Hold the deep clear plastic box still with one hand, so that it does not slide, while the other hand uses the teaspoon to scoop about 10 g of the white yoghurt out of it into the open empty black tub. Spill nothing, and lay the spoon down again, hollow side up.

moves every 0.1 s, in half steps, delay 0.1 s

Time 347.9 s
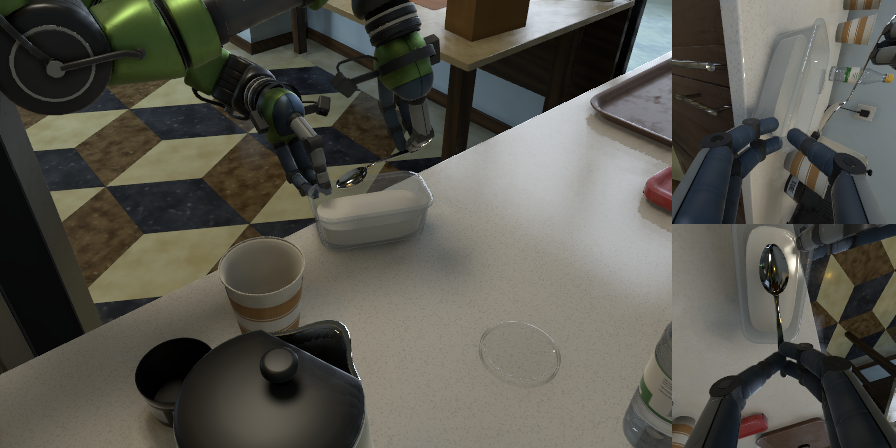C539 R519600416517597517461490592000t500494645i512504646m488504646e428552381 L489617418547553429529415456006t500512645i512486646m488492646e387555478

R493542492504504478500
R486538493503504486500
R481532493
R478528494
R478520494498500504500
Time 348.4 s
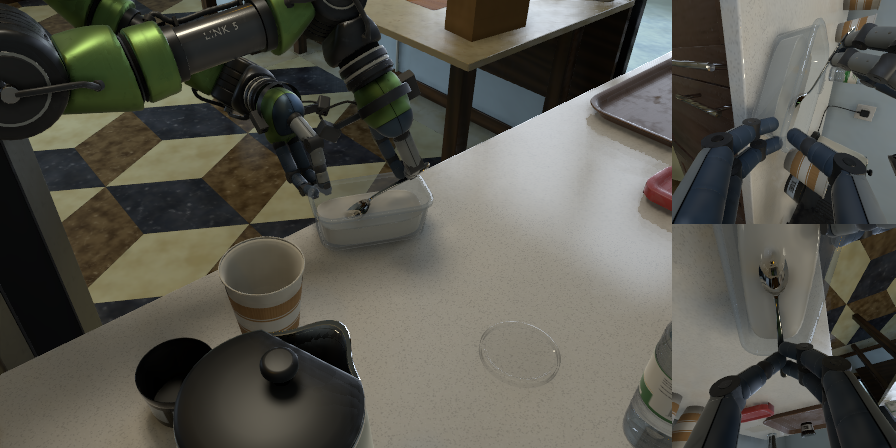C539 R518609415533593519463494593000t500494645i512504646m488504646e419555377 L489617418547553429529415456006t500512645i512486646m488492646e387555478

R479512497498500508500
R484506497497500512500
R489500499495500515500
R496494500493500519500
R502490501491500522500
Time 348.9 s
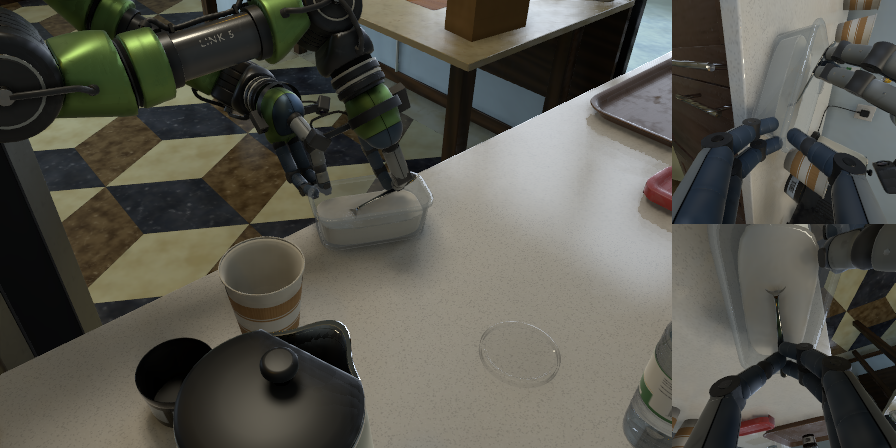C539 R515612414527595517464493593000t500494645i512504646m488504646e419555377 L489617418547553429529415456006t500512645i512486646m488492646e387555478

R504490502490500524500
R507488504490500524500t500509496i500492497
R507486504491500527500
R508484502491500527500
R508484502491500527500
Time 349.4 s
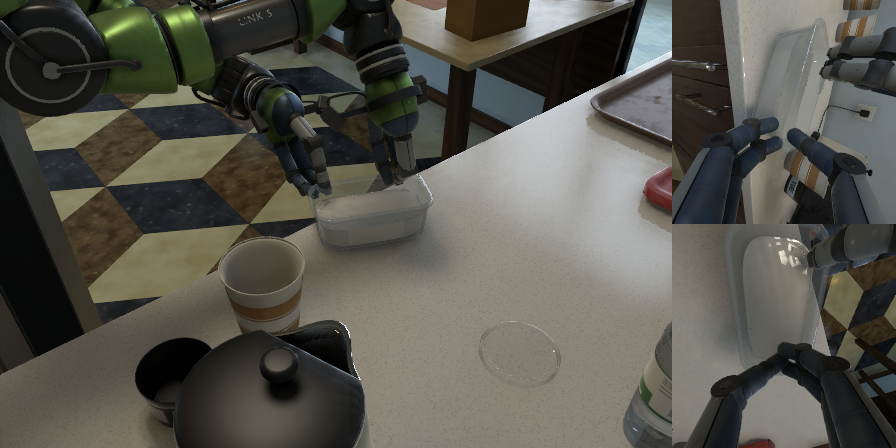C539 R515611415509599511465493594000t500496644i512502646m488503645e429551383 L489617418547553429529415456006t500512645i512486646m488492646e387555478

R510486503489500526500
R510486503490500524500
R508486502491500522500t500503499i500497499m500497499
R504488500495500515500t500499500i500499500m500499500
R500492500496500509500i500500499m500500501
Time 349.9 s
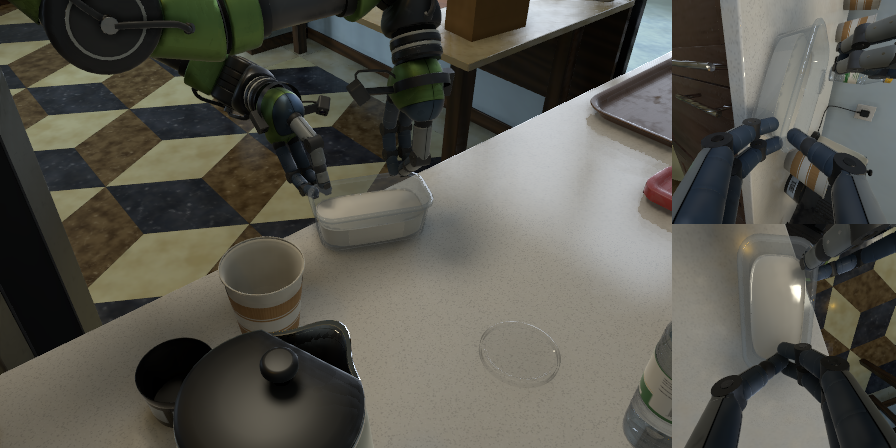C539 R517608415489599504467493594000t500496644i512502646m488503646e442544389 L489617418547553429529415456006t500512645i512486646m488492646e387555478

R498496499m500499500
Ri500500499
hold
Rt500502500i500499500
hold
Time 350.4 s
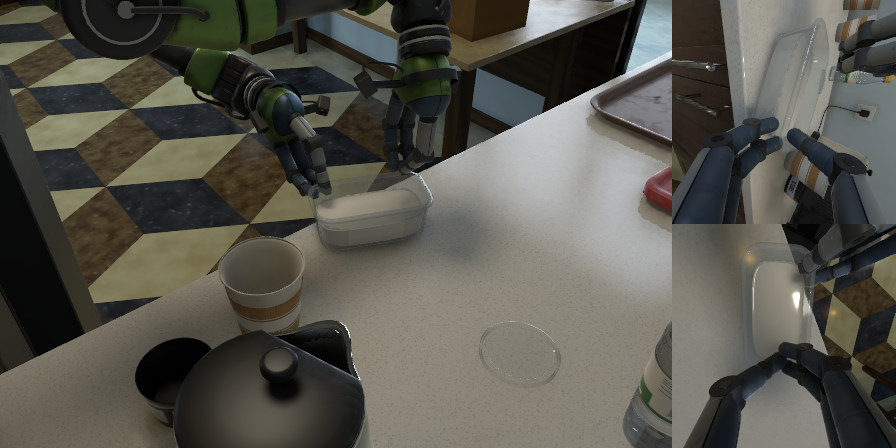C539 R518607415485599502467494594000t500494644i512503646m488503646e444542390 L489617418547553429529415456006t500512645i512486646m488492646e386555478

hold
hold
Lt500496499m500502500
Lt500499500i500501500m500501500
Lt500501500i500499500m500499500
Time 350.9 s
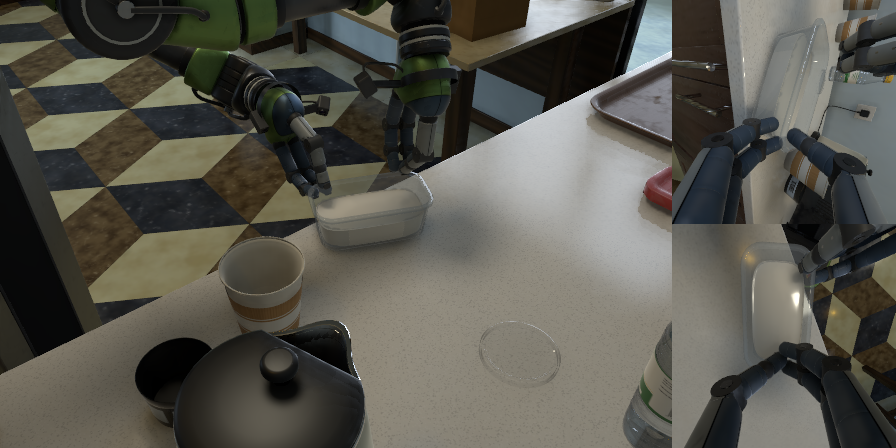C539 R518607415485599502467494594000t500495645i512503646m488503646e444542390 L489617418547553429529415456006t500512645i512486646m488492646e387555478

Lt500502500i500497500m500497500
Lt500503500i500496500m500496500
Lt500504500i500495500m500495500
Lt500512500i500488500m500484500
Lt500520500i500480500m500477500
